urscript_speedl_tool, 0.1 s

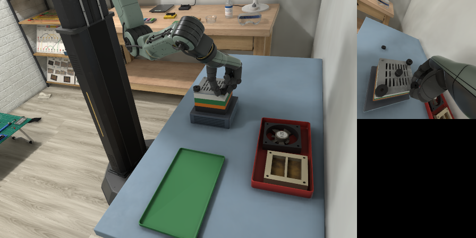R 94 473 780, 0 100 0, 86 0 51, 19, tips 20 36 149, 31 75 150, 8 75 150, -13 48 79. Camera 623, -7 60 80, 99 12 0

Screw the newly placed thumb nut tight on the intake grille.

speedl(in_tool([0.000, 0.000, 0.000, 0.00, 0.00, 0.00]), a=5)
rq_move(250)
set_thumb([0.000, 0.053, -0.022])
set_index([-0.002, -0.025, -0.011])
set_middle([-0.010, -0.016, -0.011])
set_ring([0.000, 0.000, 0.000])
